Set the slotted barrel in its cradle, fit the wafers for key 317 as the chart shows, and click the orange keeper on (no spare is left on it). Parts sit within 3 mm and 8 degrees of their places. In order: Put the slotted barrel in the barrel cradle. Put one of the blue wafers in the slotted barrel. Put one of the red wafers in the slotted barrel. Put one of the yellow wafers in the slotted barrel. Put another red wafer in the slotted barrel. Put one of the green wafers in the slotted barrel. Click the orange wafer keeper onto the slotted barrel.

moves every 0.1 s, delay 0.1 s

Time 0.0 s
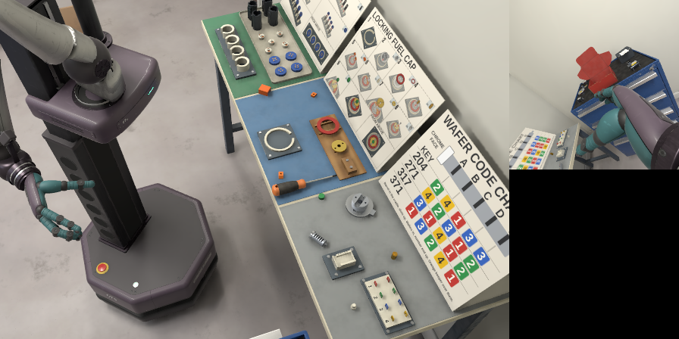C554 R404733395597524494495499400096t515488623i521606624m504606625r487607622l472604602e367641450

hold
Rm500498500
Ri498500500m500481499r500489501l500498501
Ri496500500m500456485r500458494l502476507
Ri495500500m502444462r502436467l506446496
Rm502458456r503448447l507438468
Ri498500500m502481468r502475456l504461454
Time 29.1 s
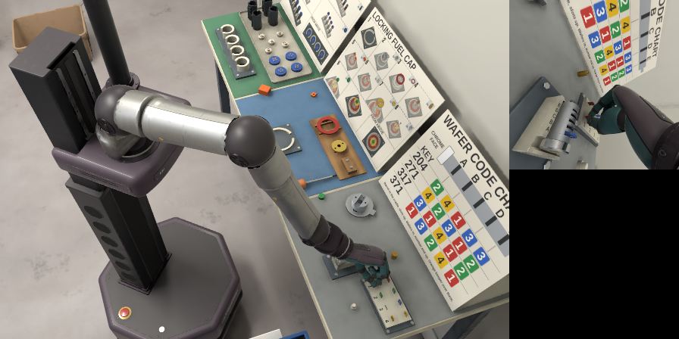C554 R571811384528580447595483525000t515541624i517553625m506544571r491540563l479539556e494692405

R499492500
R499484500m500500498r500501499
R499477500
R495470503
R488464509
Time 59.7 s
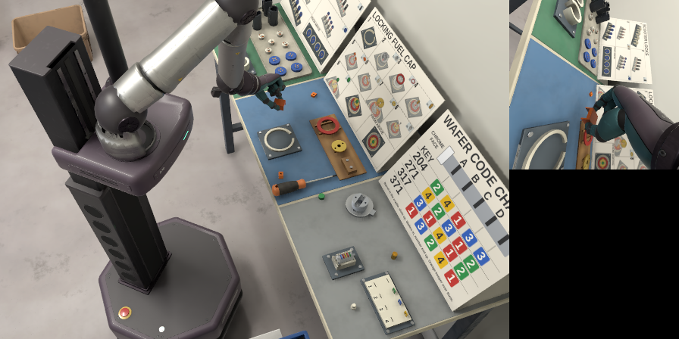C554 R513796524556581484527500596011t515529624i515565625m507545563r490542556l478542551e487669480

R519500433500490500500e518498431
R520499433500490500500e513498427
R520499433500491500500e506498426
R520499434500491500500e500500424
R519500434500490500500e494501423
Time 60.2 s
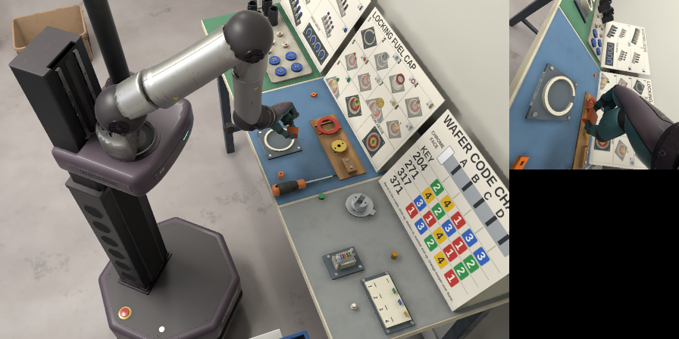C554 R522796495558581492513500599011t515529624i515565625m507545563r490542556l478542551e494667451

R520499433500490500500
R519499433500491500500
R520499433500492500500
R520500433500492500500
R520500433500491500500e484504462
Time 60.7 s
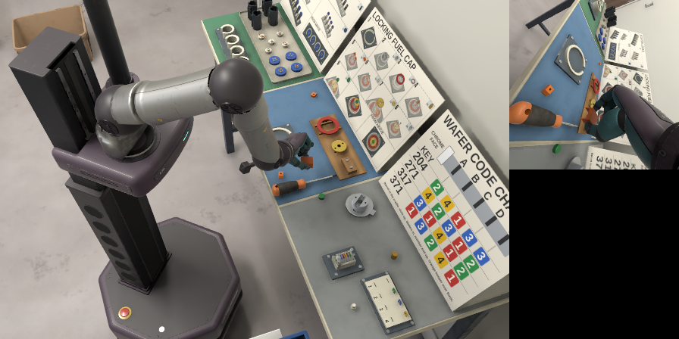C554 R531796467558581500500500600011t515529624i515565625m507545563r490542556l478542551e489668418

R519500433500491500500
R519500434499491500500
R519500434499491500500
R518500433500491501500
R518500433500492501500
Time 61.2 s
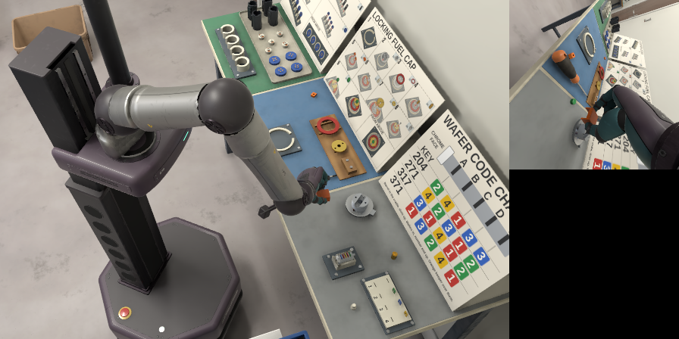C554 R541796438558581508487500599011t515529624i515565625m507545563r490542556l478542551e485670408

R519500433500492501500
R519500435500492500500
R519500436500492500500
R518501440500492500500
R513507454499493500500
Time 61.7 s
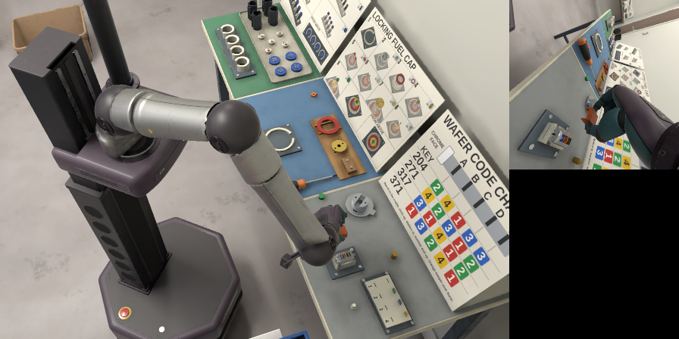C554 R549796409556582515475499597011t515529624i515565625m507545563r490542556l478542551e487679403

R508513472499494500500
R503512488
R501506496500499499500
hold
hold
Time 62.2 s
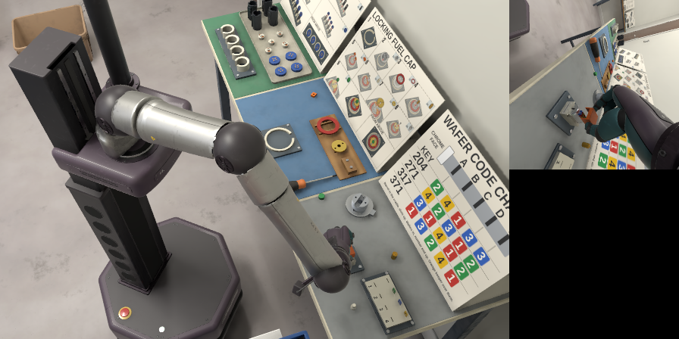C554 R552800400555582519468500595011t515529624i515565625m507545563r490542556l478542551e489690399

R499500501
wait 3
R499499501
hold
hold
R499504501t502525491i505474489r500501500
R499508501500500501500t503533487i507467485
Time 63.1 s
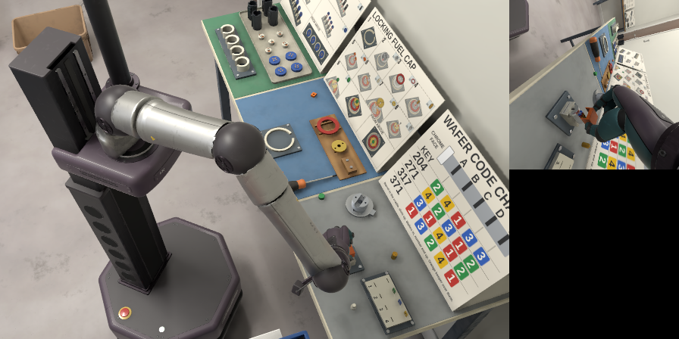C554 R552800400555581518469500595011t515529624i515565625m507545563r490542556l478542551e489690399

R499512501t503533486i505467484
R499512501e501512495
R499512501t506534486e500512494
R499509500e500510495
R499508499e501509498
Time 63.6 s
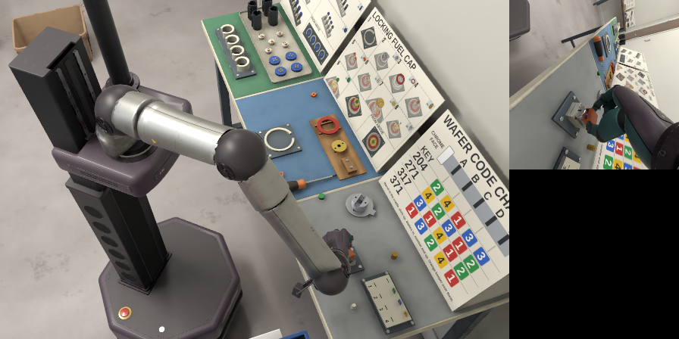C554 R552805400554582519468499595010t513529624i517564625m507545563r490543556l478542551e490693398

R499507500e503509500
R499509500
R499510500
R499510500
hold
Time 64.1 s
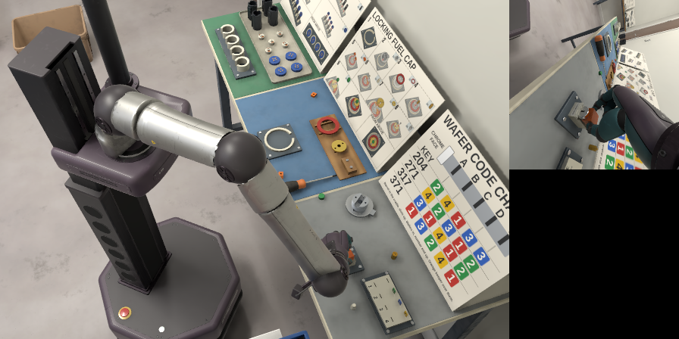C554 R552807400555582519469499595010t512529624i516564625m507545563r490543556l478542551e490695398

R499506500
R499503500
R499501501
R499498501
R499497500
R499496500
